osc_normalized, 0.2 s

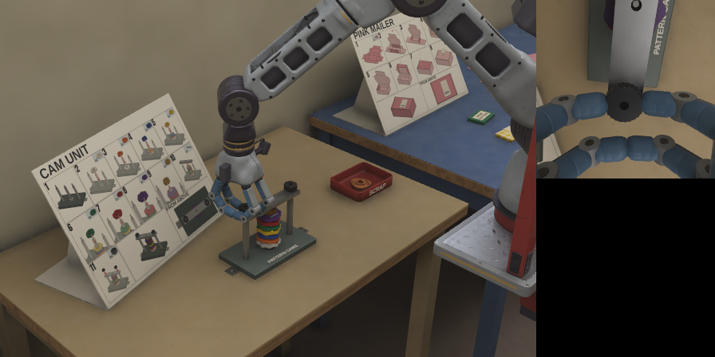R 684 460 907, 0 -1 -100, -99 -15 1, 21, tips 18 -19 130, 18 18 130, -18 7 126, -18 -5 125. Base. Camera -290 1374 1746, 61 -62 -49, -71 -70 1

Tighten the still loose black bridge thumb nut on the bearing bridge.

[0.051, -0.008, 0.000, -0.001, 0.001, -0.712, 0.89, 0.000, 0.008, -0.001, 0.000, -0.006, -0.002, 0.000, 0.000, 0.000, 0.000, 0.007, 0.001, 0.000, 0.000, 0.000]
